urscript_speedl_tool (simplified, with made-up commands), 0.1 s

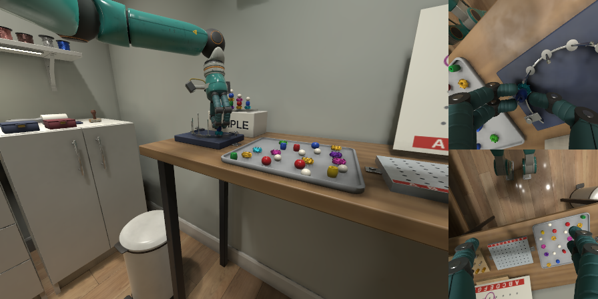R 169 -121 132, 0 100 0, -70 0 71, 126, tips 0 -75 146, 12 74 147, -12 74 147. L -15 78 474, 8 97 -22, -30 23 93, 15, tips 0 16 129, 12 -15 130, -12 -16 131. Base. Camera 924, 0 28 96, 100 0 0

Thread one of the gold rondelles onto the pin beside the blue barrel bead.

right: speedl(in_tool([0.000, 0.000, 0.000, 0.00, 0.00, 0.00]), a=5)
right: rq_move(0)
right: set_thumb([0.000, 0.000, 0.000])
right: set_index([0.000, 0.000, 0.000])
right: set_middle([0.000, 0.000, 0.000])
left: speedl(in_tool([-0.001, -0.027, -0.117, 0.00, 0.00, 0.00]), a=5)
left: rq_move(225)
left: set_thumb([0.000, 0.000, 0.000])
left: set_index([0.000, 0.000, 0.000])
left: set_middle([0.000, 0.000, 0.000])
set_base([0.000, 0.000, 0.00])
